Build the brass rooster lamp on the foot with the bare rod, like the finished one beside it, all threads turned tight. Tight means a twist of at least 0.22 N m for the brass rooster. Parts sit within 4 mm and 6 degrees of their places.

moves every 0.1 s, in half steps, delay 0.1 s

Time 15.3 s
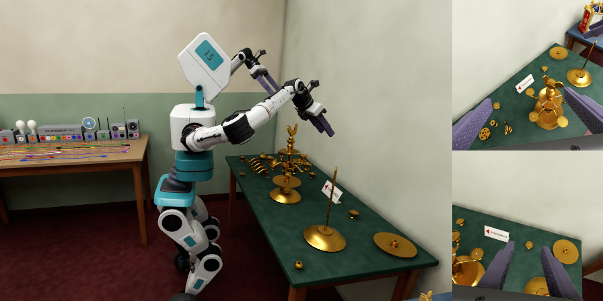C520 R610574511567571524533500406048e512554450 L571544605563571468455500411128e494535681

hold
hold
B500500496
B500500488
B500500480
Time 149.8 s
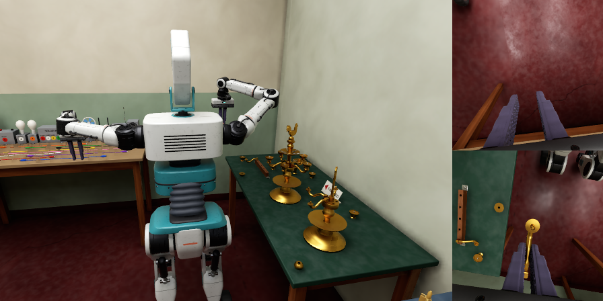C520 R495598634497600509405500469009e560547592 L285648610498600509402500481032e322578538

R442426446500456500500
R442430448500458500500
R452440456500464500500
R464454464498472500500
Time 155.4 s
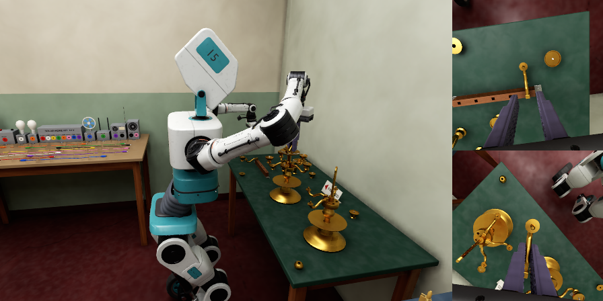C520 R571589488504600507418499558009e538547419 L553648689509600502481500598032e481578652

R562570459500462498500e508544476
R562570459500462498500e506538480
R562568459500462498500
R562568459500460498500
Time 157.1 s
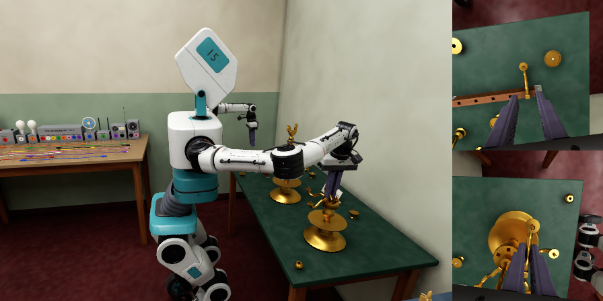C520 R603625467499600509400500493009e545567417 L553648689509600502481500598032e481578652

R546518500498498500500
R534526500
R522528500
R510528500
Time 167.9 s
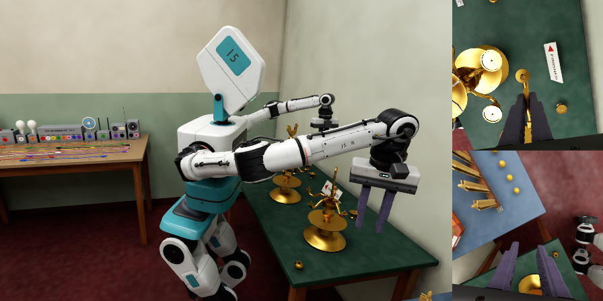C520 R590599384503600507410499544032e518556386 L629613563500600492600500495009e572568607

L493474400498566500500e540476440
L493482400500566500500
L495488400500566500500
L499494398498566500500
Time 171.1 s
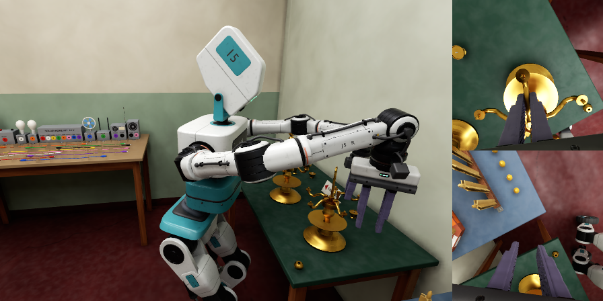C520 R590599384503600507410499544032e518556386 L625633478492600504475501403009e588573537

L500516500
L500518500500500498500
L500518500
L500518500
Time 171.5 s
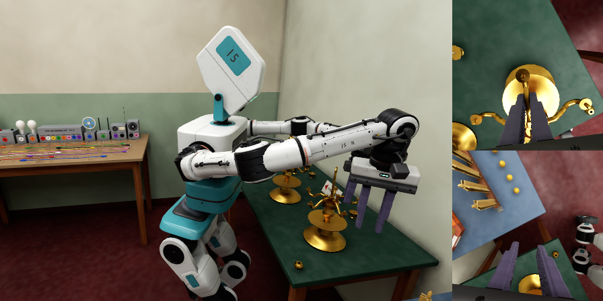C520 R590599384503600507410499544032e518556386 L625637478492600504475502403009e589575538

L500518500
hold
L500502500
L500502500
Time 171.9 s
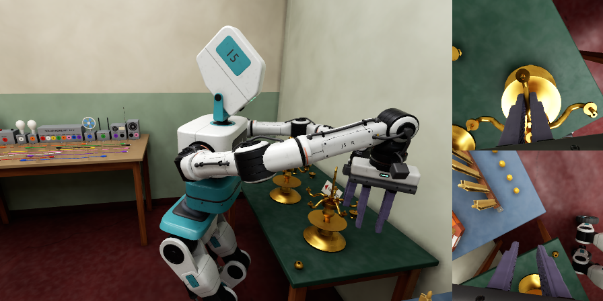C520 R590599384503600507410499544032e518556386 L625639478492600504475502403009e589576538

hold
L500502500500500500523
hold
hold
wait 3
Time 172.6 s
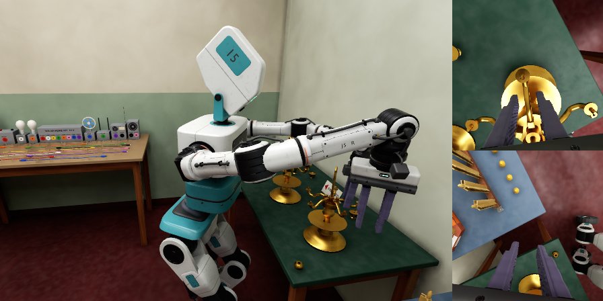C520 R590599384503600507410499544032e518556386 L625640478492600504475502403032e589577538

L500496500
L500484500
L502466500500500500536
L508446504500496498500e494466500
L514430512500492494500
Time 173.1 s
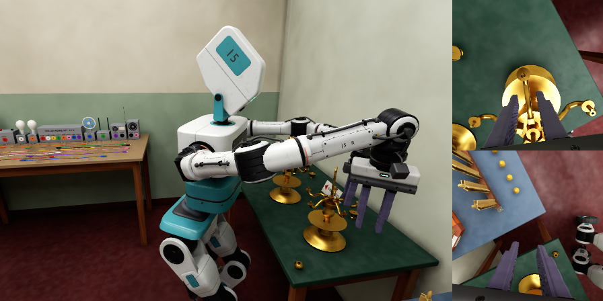C520 R590599384503600507410499544032e518556386 L626635478492600504475502403032e589573537

L528418524498484490500
L540414538496478486500
L548418554498472482500
L549426566498468480500
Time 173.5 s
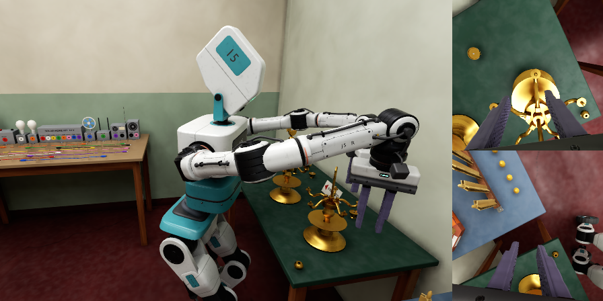C520 R590599384503600507410499544032e518556386 L633617485501600501488501401068e588563544

L549438576500468480500e495464562
L549450588502468480500e493468566
L545464596502468480500
L541476602502470482500
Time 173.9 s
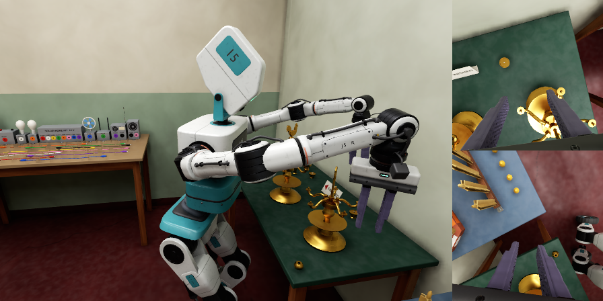C520 R590599384503600507410499544032e518556386 L643604502516599503513501401068e587557559

L535486606504472486500
L529494608504474488500
L523504608504476488500e487502574
L521510610506478490500e483504570
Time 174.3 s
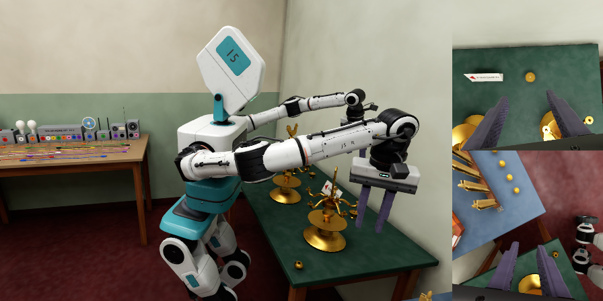C520 R590599384503600507410499544032e518556386 L650602525525596510534501406068e585558575

L517514610506478492500e481510568
L515518608504480492500e479516568
L511524608504480492500e477518566
L509526608504482492500e475518562
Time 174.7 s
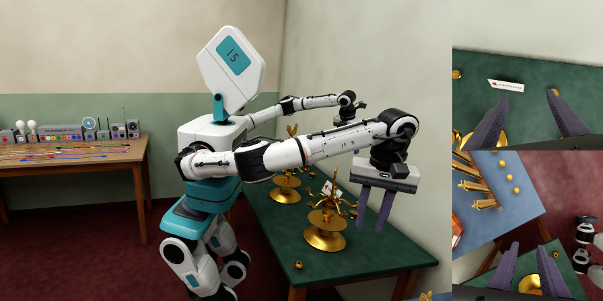C520 R590599384503600507410499544032e518556386 L654605549530594517548501412068e581561590

L507528608506482494500
L507530608506482494500
L505534606504484494500
L501536606504484494500
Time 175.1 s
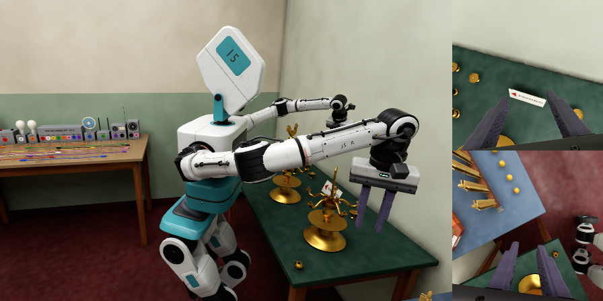C520 R590599384503600507410499544032e518556386 L656611573532592525560501420068e575566603

L499538604506484494500
L499540604506484494500
L497544602506484494500
L495544602506484494500e468520536
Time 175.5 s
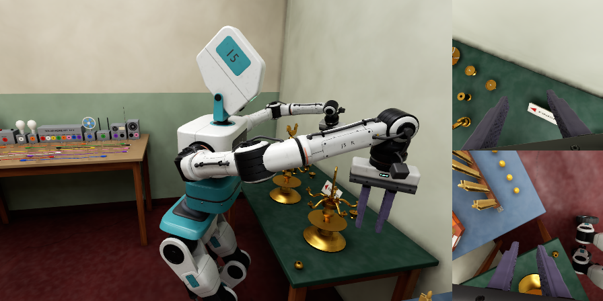C520 R590599384503600507410499544032e518556386 L656620596532589532569501428068e568572612

L493546600506484494500e466518534
L491548600506484494500e470522530
L489552598508486494500e468520528
L487552596508486494500
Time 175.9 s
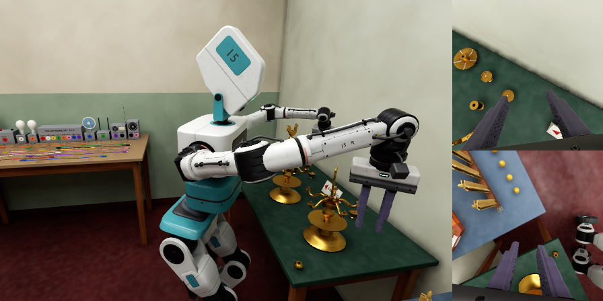C520 R590599384503600507410499544032e518556386 L654631618532586539577501436068e562576619

L485556594508486494500
L483560592508484494500
L481560590508484494500
L479562588510486494500
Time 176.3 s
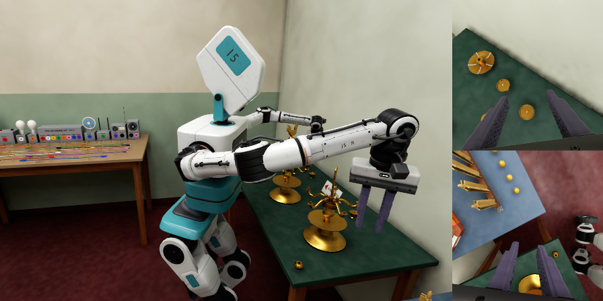C520 R590599384503600507410499544032e518556386 L651643638530582548584501446068e557581622

L477566584510488494500
L477568578508488494500
L484560558506492496500
L490548536504494496500
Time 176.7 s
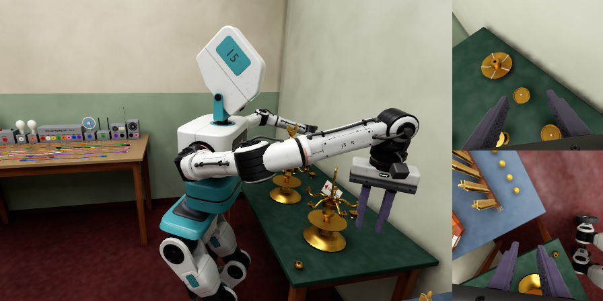C520 R590599384503600507410499544032e518556386 L646658656529578556589501454068e555584624

L494528516
hold
hold
hold
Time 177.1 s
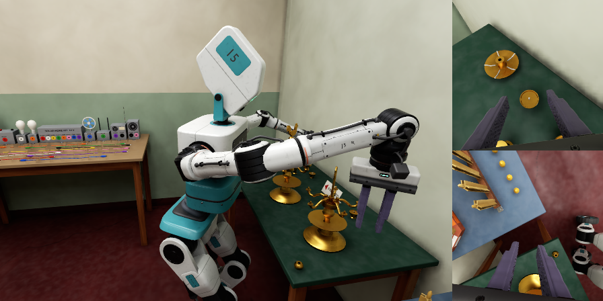C520 R590599384503600507410499544032e518556386 L645663659529577557589500455068e555584623

L506524508
L510550518
L512562520
L512558520
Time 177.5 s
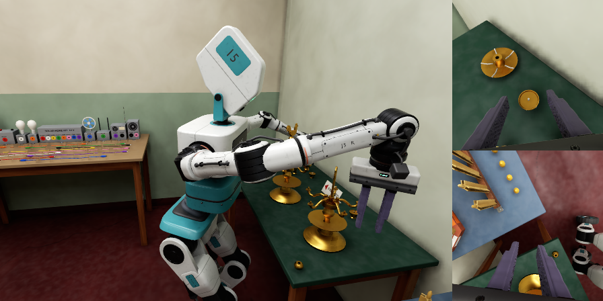C520 R590599384503600507410499544032e518556386 L647671662529577557590500455068e560587620

L508546516
L506532510
L502516504
L500504502
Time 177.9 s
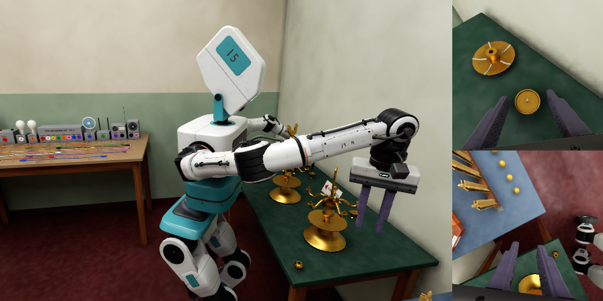C520 R590599384503600507410499544032e518556386 L648679665529577557589500455068e564590617

hold
L500500500502500500460
L500500500500500500460
L500500500500500500460e508492496
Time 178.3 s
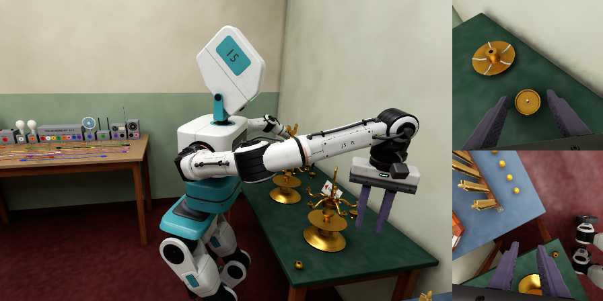C520 R590599384503600507410499544032e518556386 L648679665529577558589500455068e564590617

Le508492496
L502500498
L500502500500500500460
L500502500500500500490
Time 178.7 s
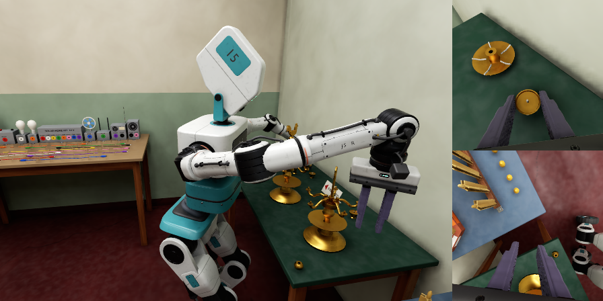C520 R590599384503600507410499544032e518556386 L648679665529576558590500455042e565589616

L500502500500500502490
L500502500500500502490
hold
hold
hold
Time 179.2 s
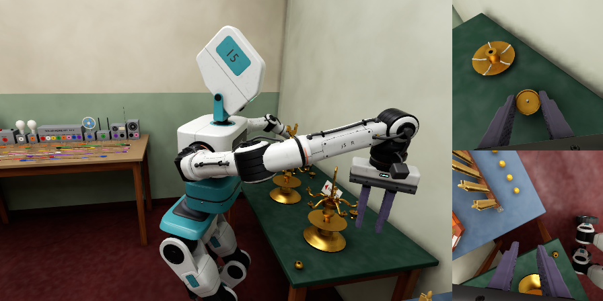C520 R590599384503600507410499544032e518556386 L648679665528576558590501456042e565589616

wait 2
L500484498
L500464496500502500500
L504438484500504500500
L510424468500508500500
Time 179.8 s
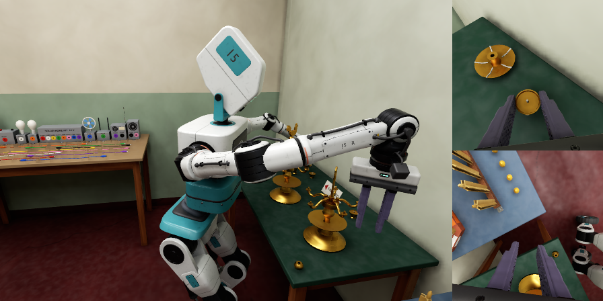C520 R590599384503600507410499544032e518556386 L648671663529576557589501454042e562586619

L514416452500512500500
L514414440500514500500
L515416434500514500500
L517418430500514500500
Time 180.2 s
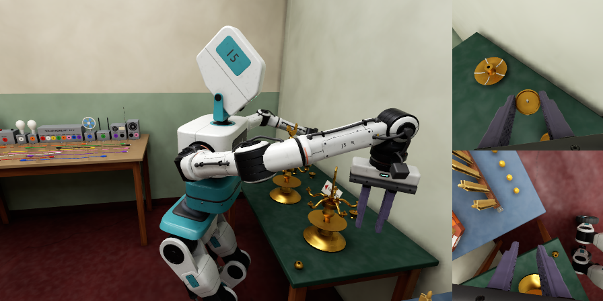C520 R590599384503600507410499544032e518556386 L651653651535576554584500445042e556582623

L517422428500516500500
L515424424500516500500
L513426422500516500500
L515426420500516500500
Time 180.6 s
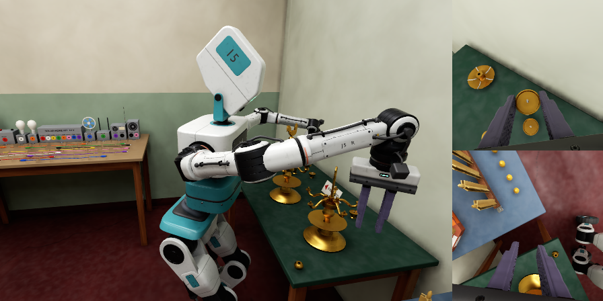C520 R590599384503600507410499544032e518556386 L654636634542576550577500436042e555580624

L513428418500516500500
L511430416498516500500
L509434416498516502500
L507434414500516500500e524472480
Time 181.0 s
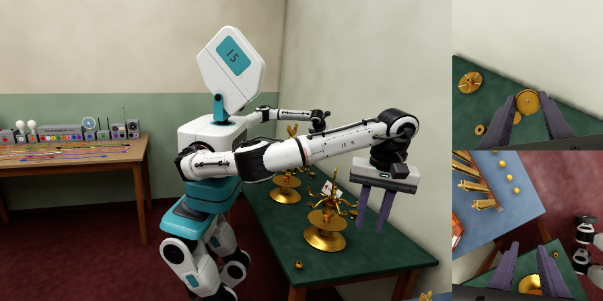C520 R590599384503600507410499544032e518556386 L657620616547577544568500427042e559577621

L505436412500516500500
L503438412500516500500
L501442410500516500500
L499442406500516500500
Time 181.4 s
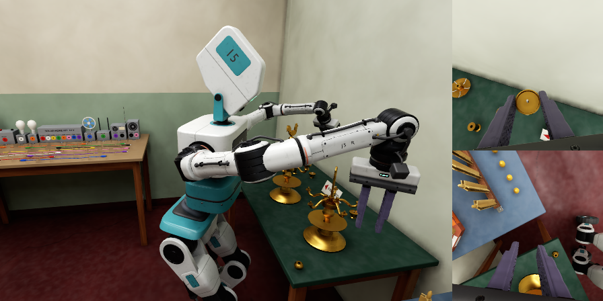C520 R590599384503600507410499544032e518556386 L657607597552576538559500419042e564571616

L497446404500516500500
L493450404500516500500e528468464
L489454402500514500500e524466464
L487458400498514500500e524466460
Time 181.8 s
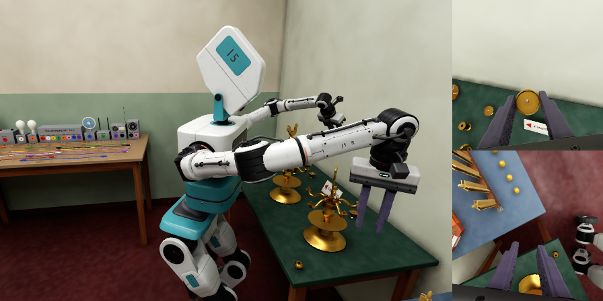C520 R590599384503600507410499544032e518556386 L656596576556576532549500413042e570564608

L485466398498514500500e524468458
L481472398500514500500
L479478396500516500500
L477484394500516500500
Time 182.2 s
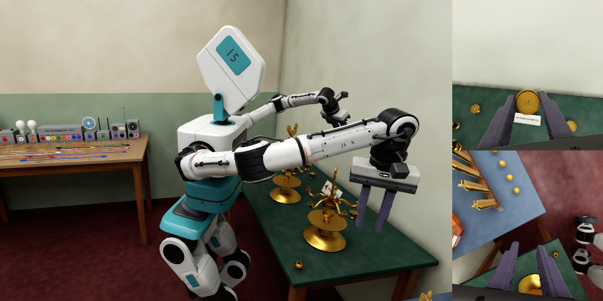C520 R590599384503600507410499544032e518555386 L652589553559576525539500408042e575558599

L475492394500516500500
L473498394500514500500e520478446
L473506394500516502500e518480444
L473510396498516500500e518486444
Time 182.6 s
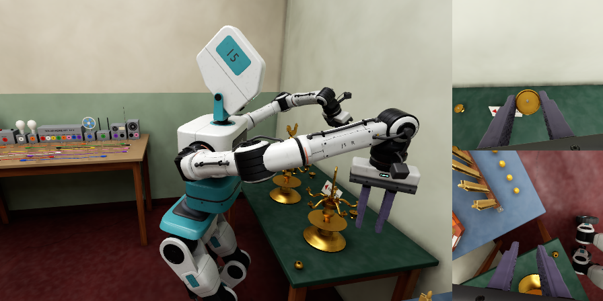C520 R590599384503600507410499544032e518556386 L646589530562576519528501404042e580554587

L471516396498516500500e518494444
L471522396500518500500e518498440
L471528398500518500500e514496440
L471532400498518500500
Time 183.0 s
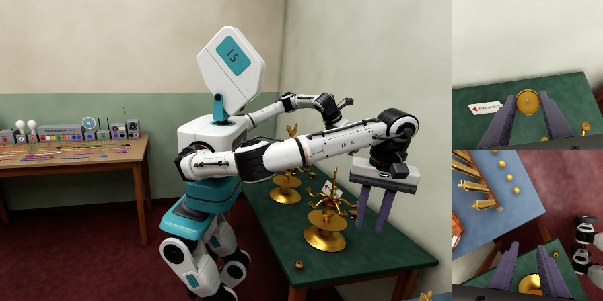C520 R590599384503600507410499544032e518556386 L640593507564576511516501401042e584552573

L471536400498518500500
L471538402500518500500
L471542402500518500500
L471544404500518500500
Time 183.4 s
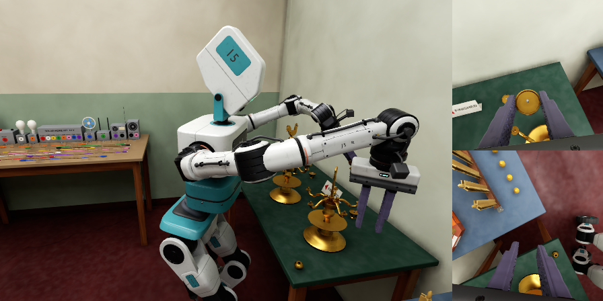C520 R590599384503600507410499544032e518556386 L633602486564576502503501400042e587555559

L473548406498518500500
L473550408498520500500e502520440
L473550408498520500500e498518440
L473550412500518500500
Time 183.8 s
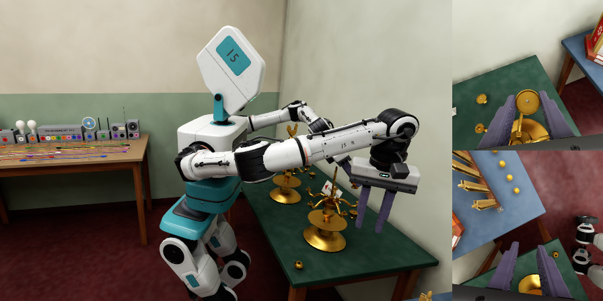C520 R590599384503600507410499544032e518556386 L627612465564577493489500401042e587559545

L477544428500516500500
L484532448498512500500
L492516472
L498504490500502500500
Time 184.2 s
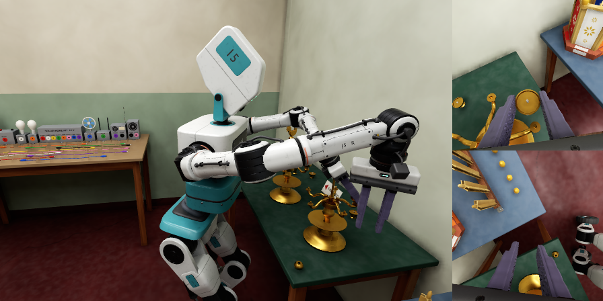C520 R590599384503600507410499544032e518556386 L623620453563577487481500402042e586563537

L498500500500502500500
hold
hold
L476504504502500500500
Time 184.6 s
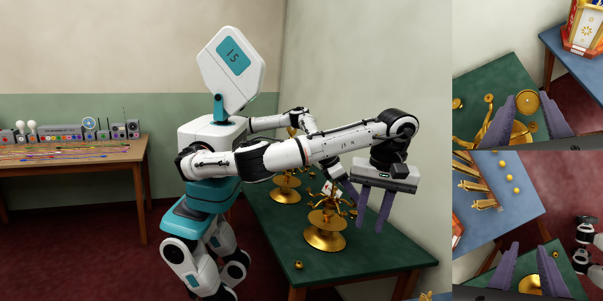C520 R590599384503600507410499544032e518556386 L623620453563577487480500402042e586563537

L456512508504500500500
L458518506504500500500
L474522504
L488522502
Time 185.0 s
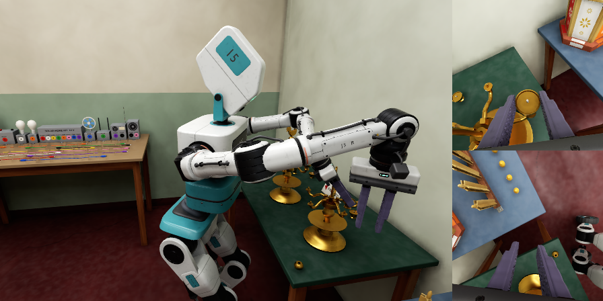C520 R590599384503600507410499544032e518556386 L615623454563577488480502402042e586564536

L496518502
L500516500
L502516500
L500516500
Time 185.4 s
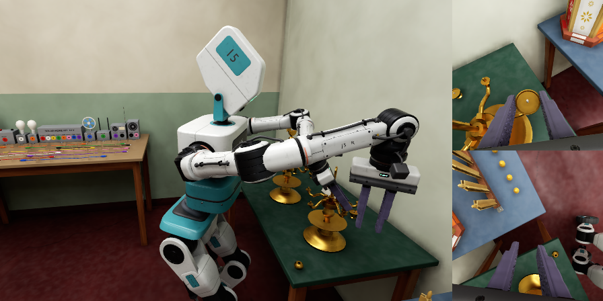C520 R590599384503600507410499544032e518556386 L615627455563577489480502402042e587566535

L500514500
L500508500
hold
hold
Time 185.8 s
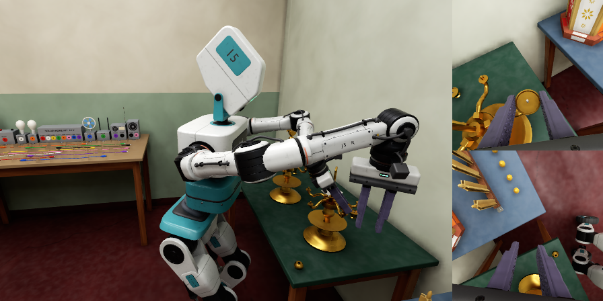C520 R590599384503600507410499544032e518556386 L615629455563577488480502402042e587567535

L500500500500500500526
hold
hold
hold
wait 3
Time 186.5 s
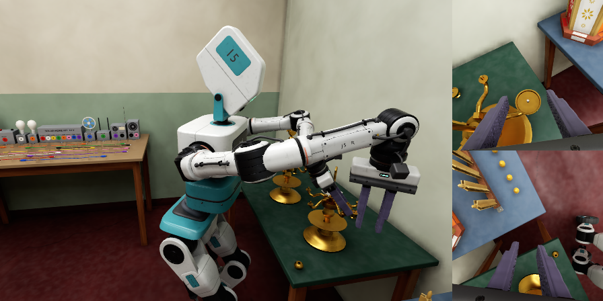C520 R590599384503600507410499544032e518556386 L615629455563577488480502402068e587567535

hold
L498492500
L496474502
L488452504e492468502
L478432504
L472428504
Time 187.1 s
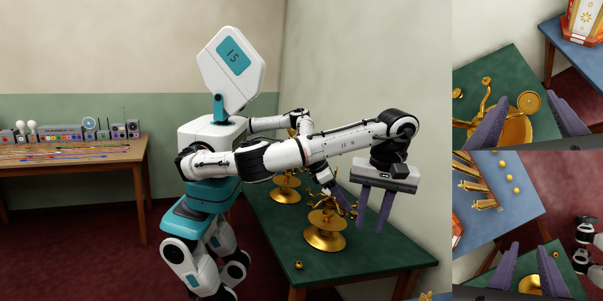C520 R590599384503600507410499544032e518556386 L613622455563577488480502402068e585561536

L476440506
L486460504
hold
hold
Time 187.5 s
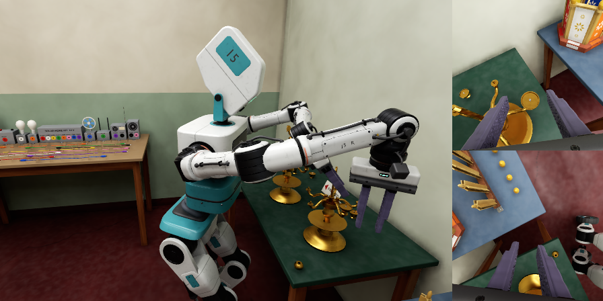C520 R590599384503600507410499544032e518556386 L609610456563577488480502402068e584556537

hold
L500500500
B499500500
B492500500
B479500500
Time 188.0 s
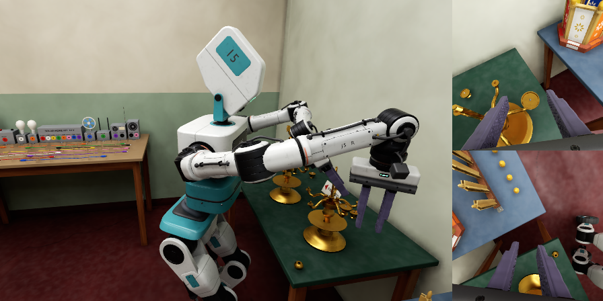C520 R590599384503600507410499544032e517556386 L609610456563577488480502402068e583556537

B464500500
B452500500
B444500500
B441500500
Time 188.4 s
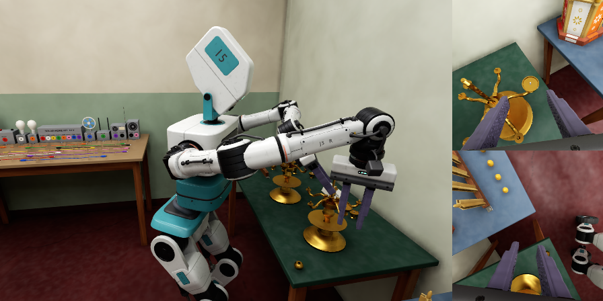C520 R574599390502600507410499544032e499556393 L593610461563577489480502402068e565556543

B442500500
B447500500
B456500500
B469500500
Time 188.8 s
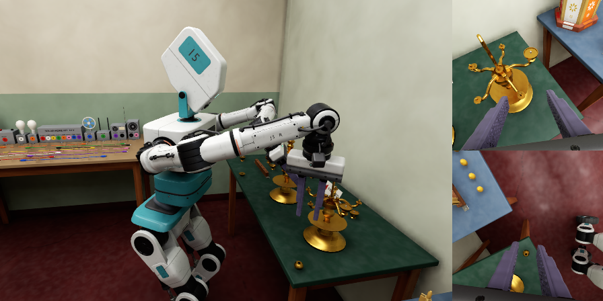C520 R551599398503600507410499544032e477556400 L569610470563577488480502402068e543556551

B484500500
B499500505
B511500518
B522500536
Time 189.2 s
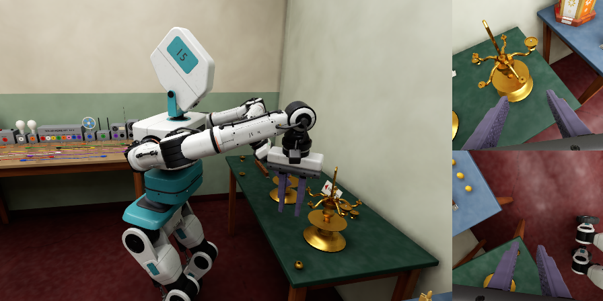C520 R547599401503600507410500543032e477556402 L565610473563577489481502402068e540556554

R504502504 L504502504 B530501551
R506502504 B534502559
B534502560
B530502554
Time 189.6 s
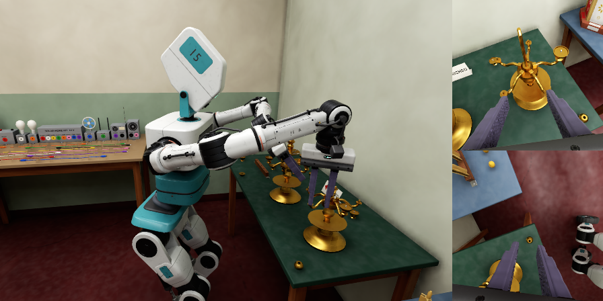C520 R578599417501600508404499528032e510556407 L584610490564577499496502400068e547556568

B522501541
B512501522
R496498496 L496498498
R494498494 L496498496
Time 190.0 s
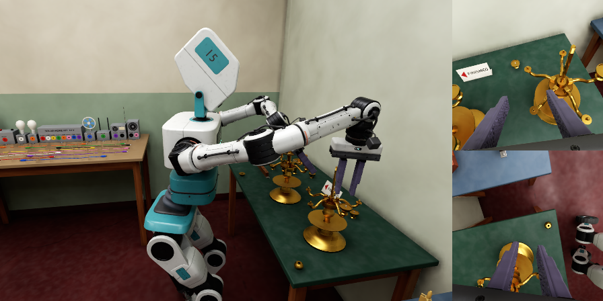C520 R596599430500600508402499518032e525556412 L595610503563577505507502400068e549556575

hold
hold
R502500502
hold
